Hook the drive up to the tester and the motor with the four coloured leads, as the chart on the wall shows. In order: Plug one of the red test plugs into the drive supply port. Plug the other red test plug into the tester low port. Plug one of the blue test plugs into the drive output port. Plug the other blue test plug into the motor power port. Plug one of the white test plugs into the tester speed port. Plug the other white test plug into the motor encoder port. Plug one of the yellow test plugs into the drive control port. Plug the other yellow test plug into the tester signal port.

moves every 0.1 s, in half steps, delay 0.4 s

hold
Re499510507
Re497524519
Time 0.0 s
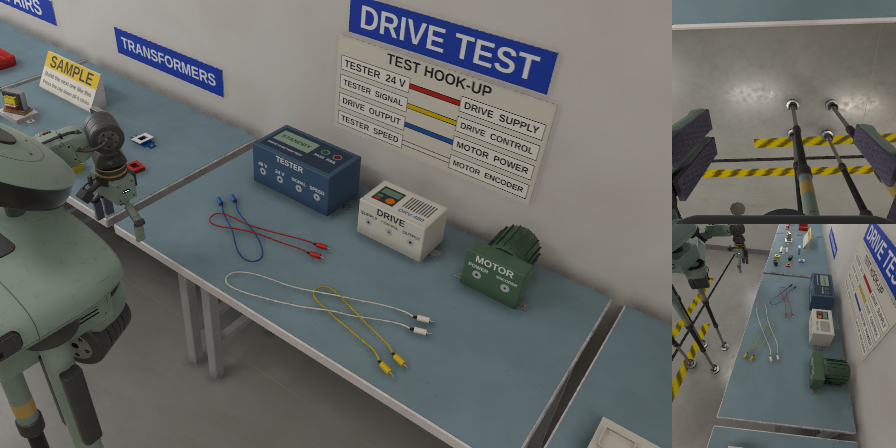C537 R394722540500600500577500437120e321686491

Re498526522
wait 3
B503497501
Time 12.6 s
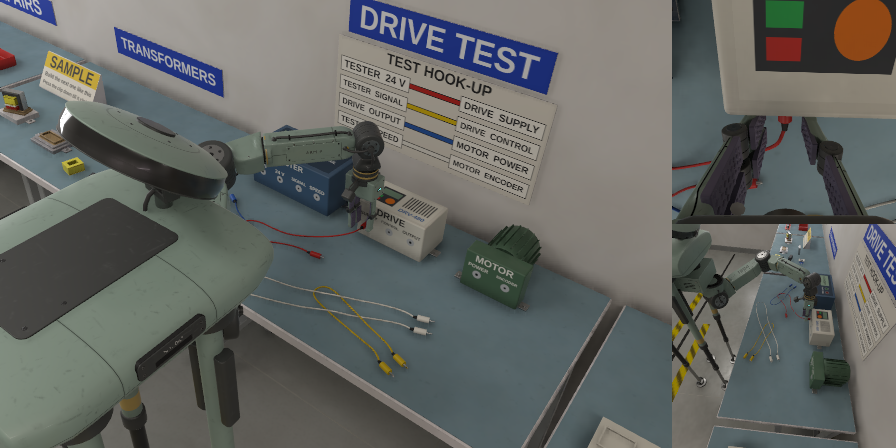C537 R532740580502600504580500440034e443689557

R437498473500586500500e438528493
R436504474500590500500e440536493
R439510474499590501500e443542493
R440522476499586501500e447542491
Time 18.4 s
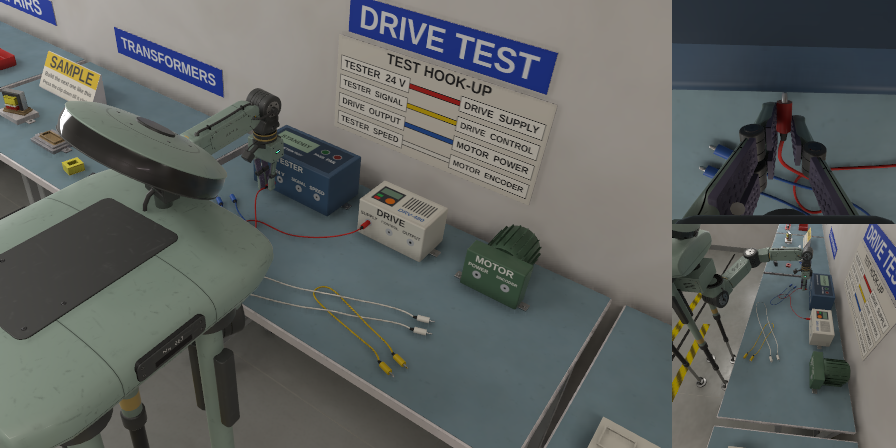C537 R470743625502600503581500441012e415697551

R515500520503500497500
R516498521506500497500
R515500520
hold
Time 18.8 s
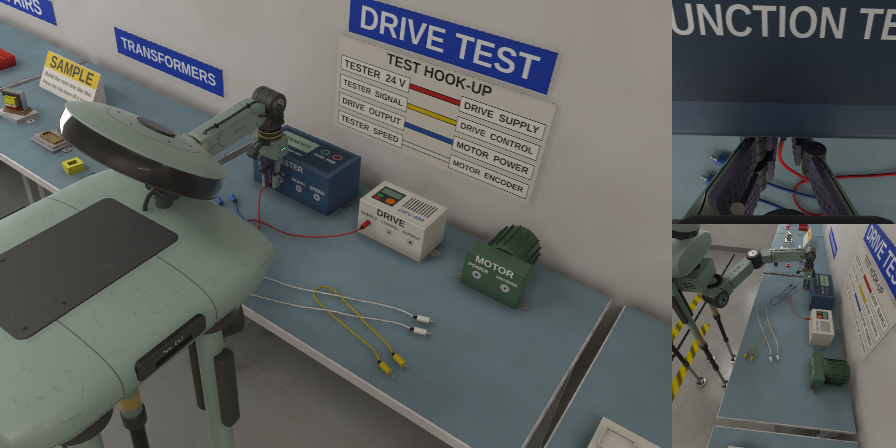C537 R472744628502600503581500441012e420698553

R504498507
R500498500504500499500
R499498499501500499500
R497496497500500500500
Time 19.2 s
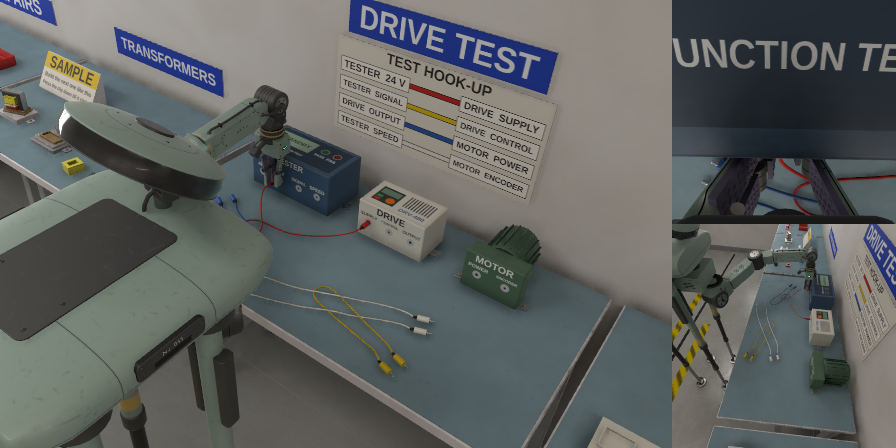C537 R473744629502600503581500441012e422698554

hold
hold
R499496499500500500511
hold
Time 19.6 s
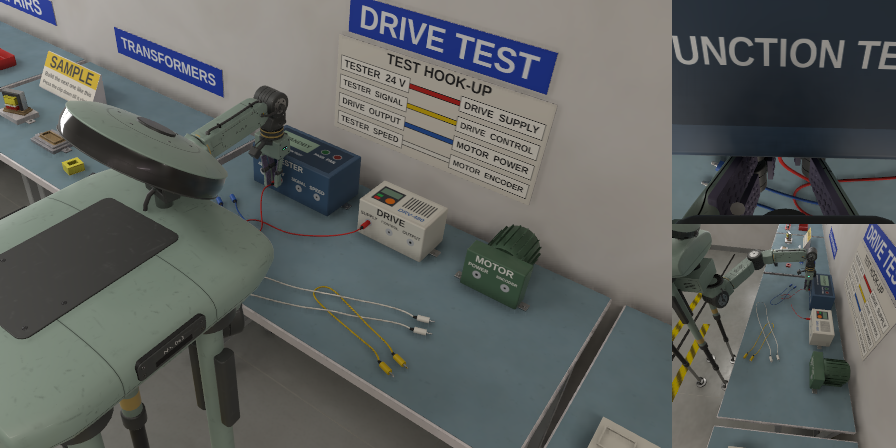C537 R473744629503600504581500441012e421698554

R499498499
hold
R500496497500500500510e499488496
R496488493e497486497
R486476489500496500500e487484490
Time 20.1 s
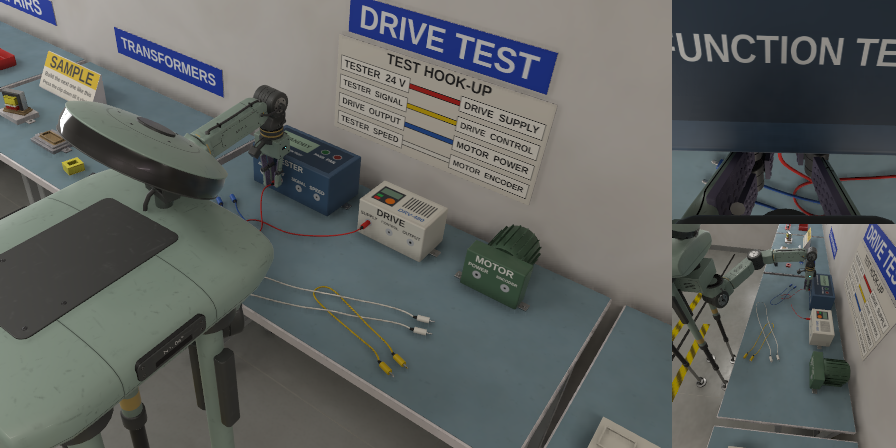C537 R472743629503600504581500441023e420698554

R473468482500486500500
R457466478500470500500
R444472480500450500500
R436486486500432500500e458484471
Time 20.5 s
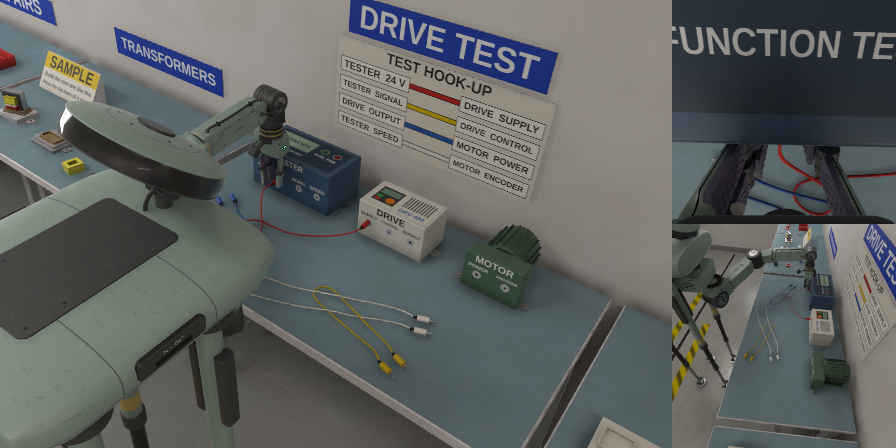C537 R472742628502600504581500441034e419696552

R435498487500420500500e460482470
R436512488500416500500e460492472
R439528491500420500500e463502475
R450540494500432500500e469508481
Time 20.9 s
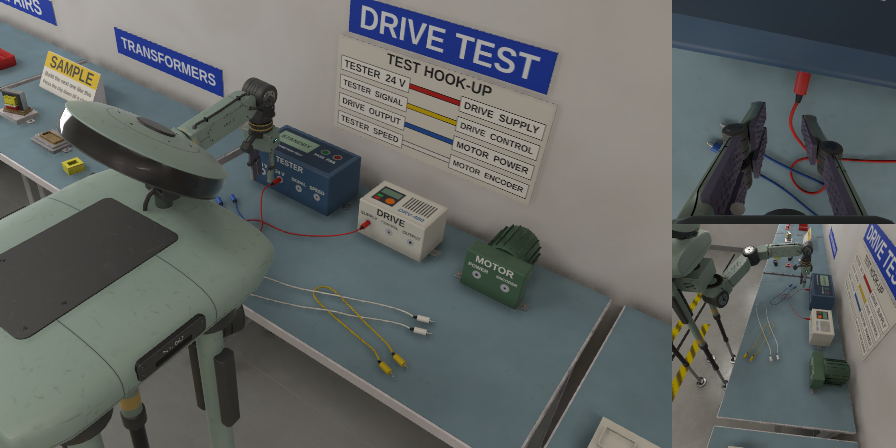C537 R462735624501600505594500465034e411692547

R463546495500448500500e474514486
R477542498500468500500e483514492
R490530499500486500500
R496516499
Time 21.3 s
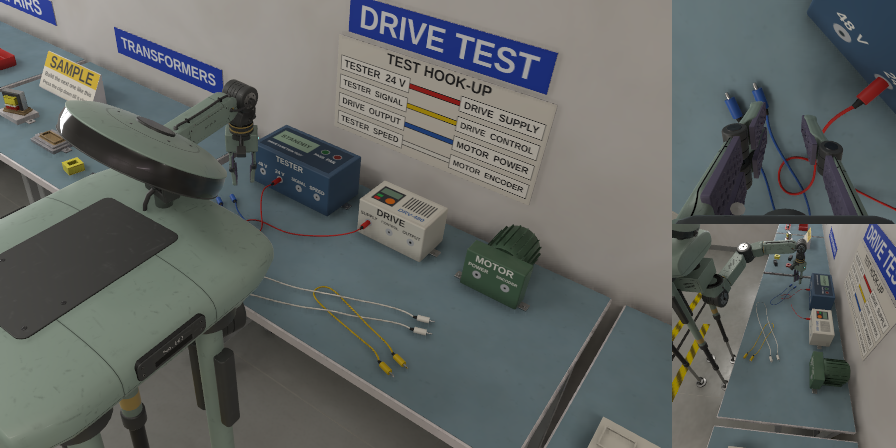C537 R449739622499600505597500522034e403691542

hold
R500502500
hold
hold
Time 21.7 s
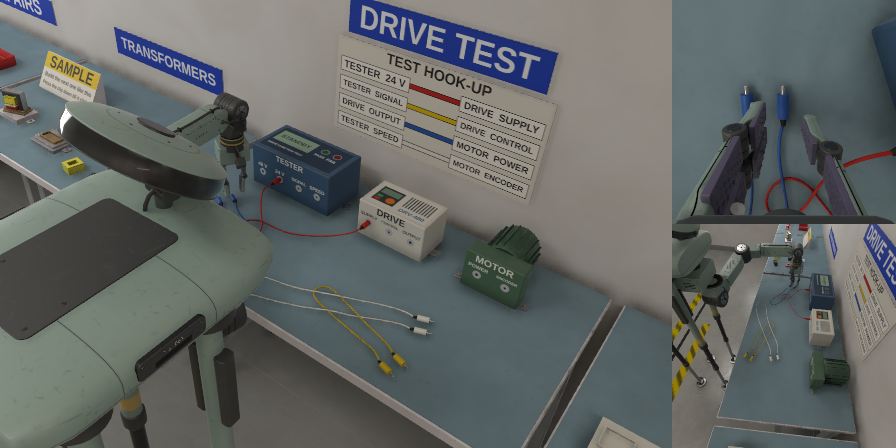C537 R445747621498600505591500541034e401694541

R500510500500500500490
R500522500
R500530500
R501530499
R499524499
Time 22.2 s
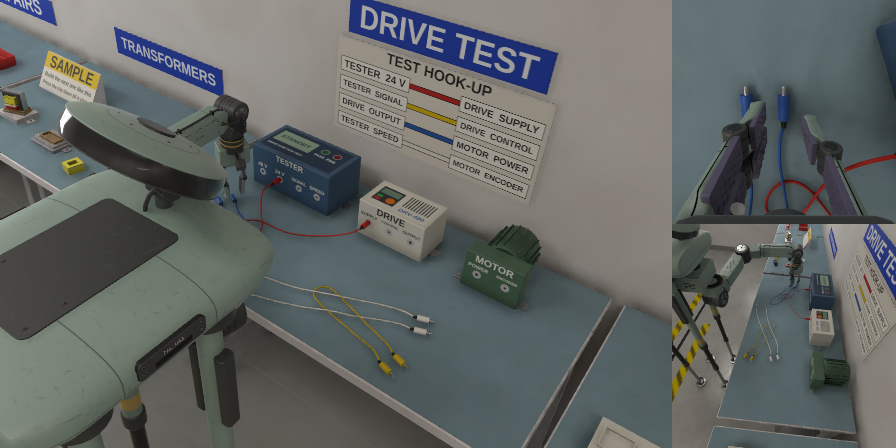C537 R445748621498600505591500541033e401694541

R499516499
hold
hold
R500502500500500500477
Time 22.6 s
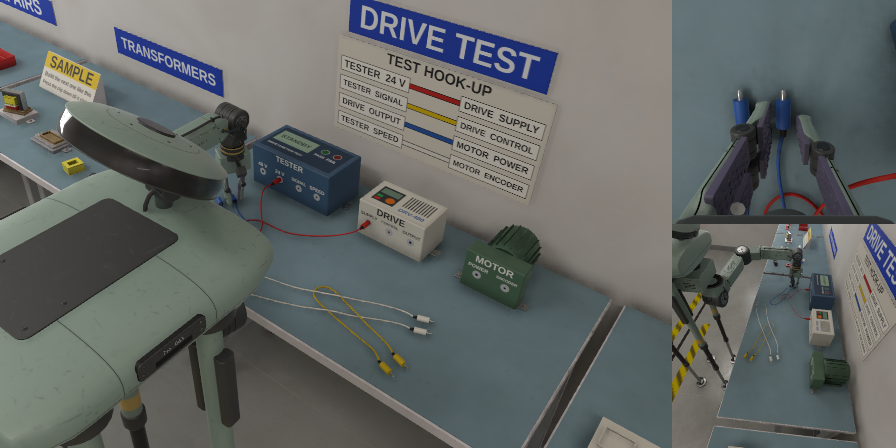C537 R445753621498600505591500541024e400697541

hold
hold
hold
hold
